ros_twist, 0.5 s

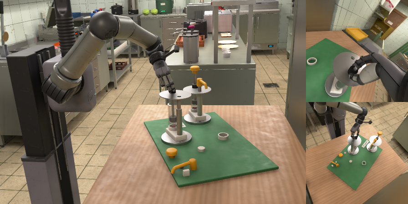R 451 -20 209, 31 -1 -95, 14 -99 6, 18, tips 13 25 104, 20 56 105, 6 56 105, -8 36 47. Base. Camera 598 -1201 583, -17 93 -34, 98 17 -5

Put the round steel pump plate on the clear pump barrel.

twist: {linear: {x: -0.002, y: -0.003, z: -0.014}, angular: {x: 0.05, y: -0.06, z: -0.04}}
gripper: {position: 0.003}
thumb: {thumb_x: 0.000, thumb_y: 0.000, thumb_z: 0.000}
index: {index_x: 0.000, index_y: 0.000, index_z: 0.000}
middle: {middle_x: 0.000, middle_y: 0.000, middle_z: 0.000}
ring: {ring_x: 0.000, ring_y: 0.000, ring_z: 0.000}
cmd_vel: {linear: {x: 0.000, y: 0.000}, angular: {z: 0.000}}
